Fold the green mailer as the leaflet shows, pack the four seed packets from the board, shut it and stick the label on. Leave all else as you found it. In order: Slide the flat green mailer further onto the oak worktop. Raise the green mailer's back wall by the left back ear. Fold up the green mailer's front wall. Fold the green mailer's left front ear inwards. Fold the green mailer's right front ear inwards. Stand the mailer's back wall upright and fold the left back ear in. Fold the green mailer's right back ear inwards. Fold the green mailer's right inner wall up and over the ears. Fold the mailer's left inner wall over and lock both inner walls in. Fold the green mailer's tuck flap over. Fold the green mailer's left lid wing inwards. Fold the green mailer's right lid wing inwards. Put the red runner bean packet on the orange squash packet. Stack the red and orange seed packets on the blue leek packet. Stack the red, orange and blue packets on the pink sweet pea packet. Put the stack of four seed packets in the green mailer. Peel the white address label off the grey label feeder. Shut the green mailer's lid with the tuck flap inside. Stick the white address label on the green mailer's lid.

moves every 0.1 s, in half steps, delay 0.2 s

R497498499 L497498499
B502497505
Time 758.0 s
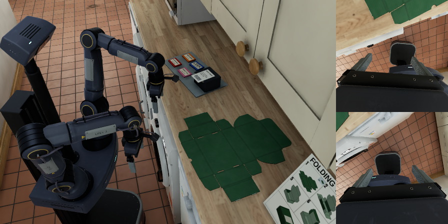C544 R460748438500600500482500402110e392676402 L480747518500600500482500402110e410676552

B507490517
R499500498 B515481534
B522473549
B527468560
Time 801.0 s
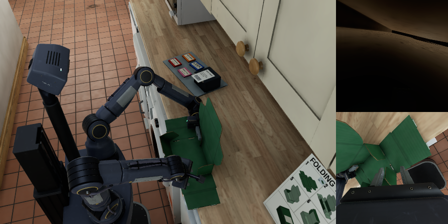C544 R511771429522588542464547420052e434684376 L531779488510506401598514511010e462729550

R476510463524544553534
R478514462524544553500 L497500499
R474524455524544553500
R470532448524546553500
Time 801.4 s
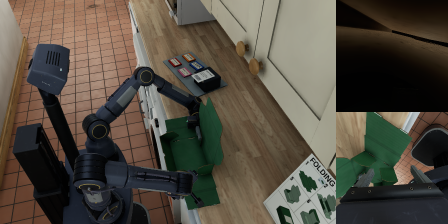C544 R507774421503585553425537445108e438684379 L531779488510506401598514511010e462729549

R467538447523546551500
R467538447523544551500
R469538446524544553500
R473538449523542551500
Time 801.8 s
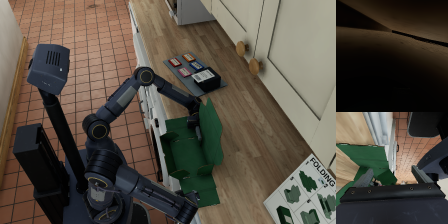C544 R501780411493574567403510479108e446685382 L531779488510506401598514511010e462729550

R486546465517530536500
R499548489508514516500
R500528521503504496500
R495500546501502484500
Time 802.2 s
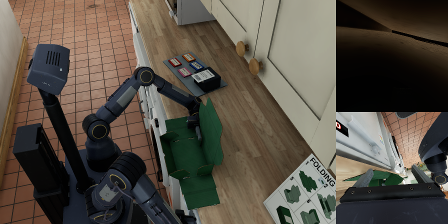C544 R498789402491560579402480503108e463690384 L531779488510506401598514511010e462729550

R490474555504502469500
R493460556510500459500
R501454554513498457500
R508454554514498459500
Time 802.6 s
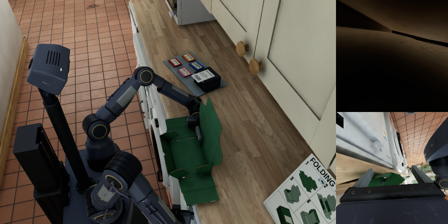C544 R497789411502559581400495506108e460689383 L531779489510506401598514511010e462728550

R512456561514500463500
R512462561513502468500
R505464565512502471500 L495498498503498492500
R497470572511504469500 L492498497505498484500
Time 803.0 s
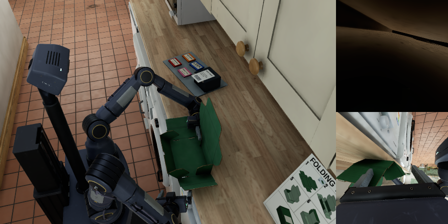C544 R499780422518548586403523507108e448686379 L531779488510505401598514510010e462729549

R494482574507506471500 L490498498506498481500
R498490573504506473497 L490500498504500482500
R517494554500504479507 L495500498503500489500
R538490530499502485500e527500526
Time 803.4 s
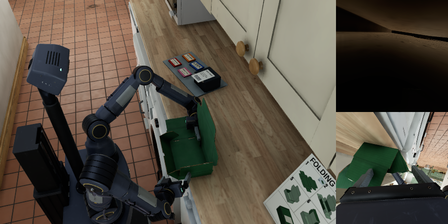C544 R499775437530538588410542513108e443685378 L529779488511506401599504512010e461728550

R551488519497500486500
R549488519495500487490
R525494530485502492500
R499498541475502500479
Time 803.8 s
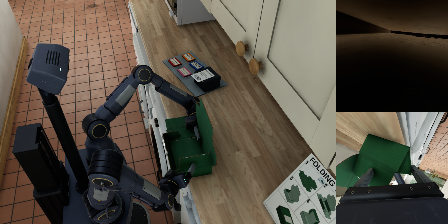C544 R507773444535535587416552512105e448685383 L529779488512507401599500512010e460727551

R486502537466502509500
R489506526461504516500 L494498492500502500500
R496508518461506521491
R499508512466504520500e490494523
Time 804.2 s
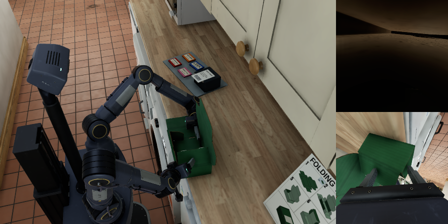C544 R508774451534553578414551503084e443684382 L529779489512507401599500512010e460727551

R501508506467502522500e497490547
R500508504466502525500
R498516501458502527496 L496496493
R500528496440500532500
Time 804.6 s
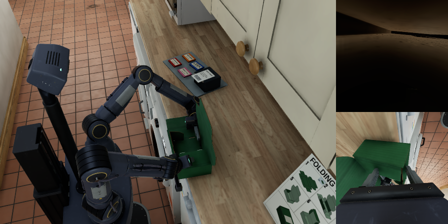C544 R508775453527575561408538494075e439682385 L529779489512507401599500512010e460728551

R498538483425486526519
R496544466418458507500e510512639
R493540447428430493500e503512591
R494532446456414489500
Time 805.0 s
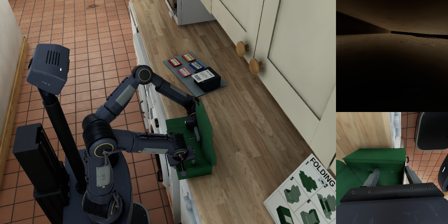C544 R508780452510597524404516476071e440681406 L529779488512507401599500512010e460727551

R504526452478408493485
R519518467486404496500
R538510487488402490464
R562504506486406478500
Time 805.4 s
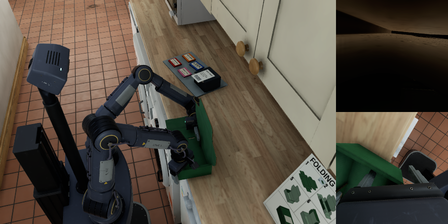C544 R508786443511599503439509422090e443682414 L529779488512507401599500512010e460727550

R577500518488416465470
R579498521489430454500
R567496516493450447472
R547494511497472447500
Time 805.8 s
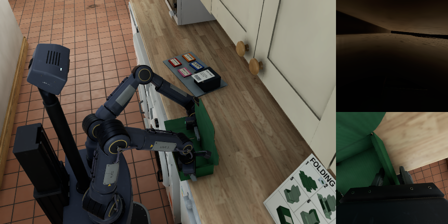C544 R521787445526596505500505400038e449684411 L529779488512507401599500512010e460727551

R528494506501488459483
R513496502501498477500
hold
hold
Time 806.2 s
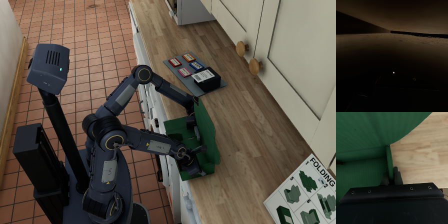C544 R529786447553584512522500402010e446683415 L529779489513507401599499513010e460727551

R507500501500506496497
R507500501500506496497
R506500499500506496497
R506500499500508496497
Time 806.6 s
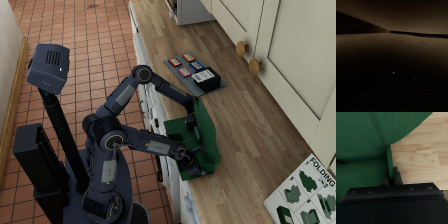C544 R529786447553584512523500403009e446683415 L530779489513507401599500513010e460727551

R504500500500508496497
hold
hold
R504500500500508496504
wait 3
R499504498
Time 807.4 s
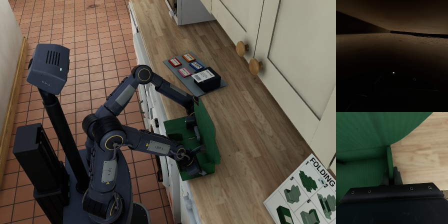C544 R530786447553584513523500403013e446683415 L529779489513507401599500513010e460727551

R499514498
R499522498
R499520498
R499520498500502500493
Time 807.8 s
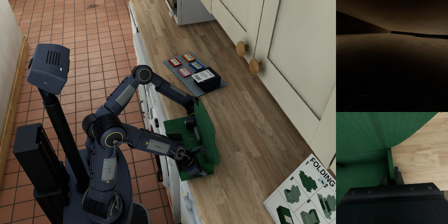C544 R530787447555583511520500402014e446684419 L529779488512507401599500512010e460727551

hold
R498518496
hold
hold
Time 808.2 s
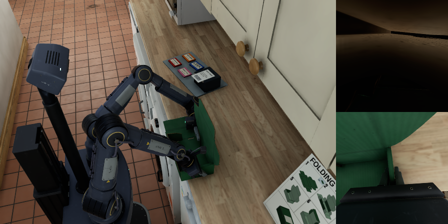C544 R530788447554583512520500402014e447684419 L529779488512507401599500512010e460727551

hold
hold
hold
hold
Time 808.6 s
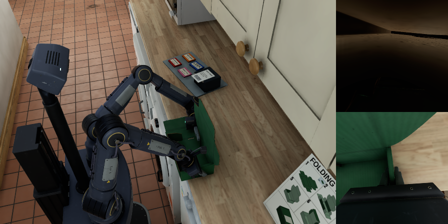C544 R530789447553584512521501402012e448684418 L529779488512507401599500512010e460727551

hold
R500514500
R500510500
R500508500500504496504
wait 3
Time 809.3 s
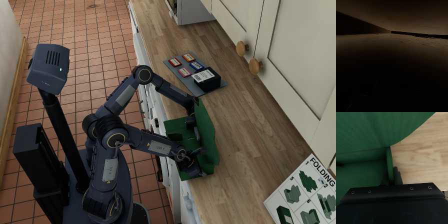C544 R530789447553584512521501402010e448684418 L529779488512507401599500512010e460727551

R500508500498502496497
hold
hold
hold
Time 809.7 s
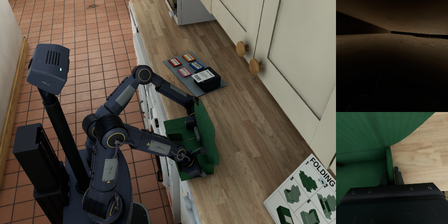C544 R530789447554584512521500402014e447684418 L529779488512507401599500512010e460727551

R500508500501502497497
L498498496500502500515
R500506500 L498498496500502500511
R500504500 L496498500500496500535
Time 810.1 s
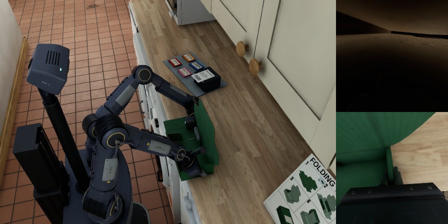C544 R530789447554584512521500402010e447684418 L529779488512507401599500512010e460727551

L491500509505478502500
L488502524513462502534
L485504540521460505500
L483506550524470508500
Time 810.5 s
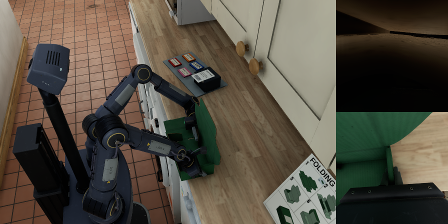C544 R530789447553584512521501402010e447684418 L529779489518508402598500518025e457725552

L482506555525480509500
L481508562532490513500
L481512576542506516500
L475504577549518519514
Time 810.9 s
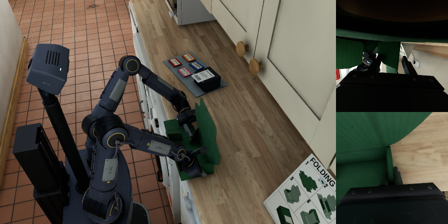C544 R530789447554584512521500402010e448684418 L525780499539525411592500540056e445712552

L455480547551518519500
L437458504549514515500
L433448476548512513500
L446452465549512515500
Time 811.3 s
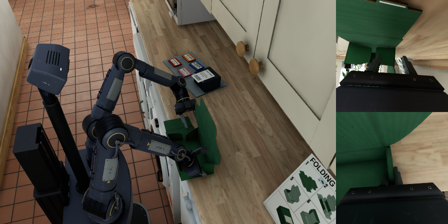C544 R530789447553584512521500402010e448684418 L519780513528556422594500533056e440703545

L469460446554514517500
L489472429553514515500
L504486414539510509500
L509508418521506505500
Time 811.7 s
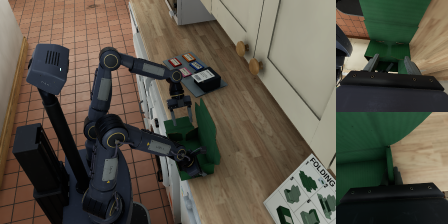C544 R530788447554583512521500402010e448684418 L509771506515582445597499525070e429690532

L507540449
R499504498501502497496 L502558483
L494544519
L489516540
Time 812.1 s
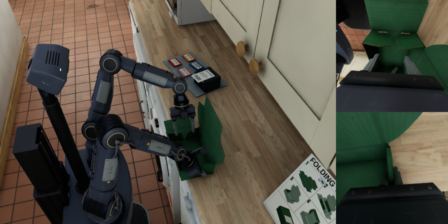C544 R530789447554584512521501402010e447684418 L510772491508592461598500520070e434689524

L489502547
L490488541
L492456536
L494436528
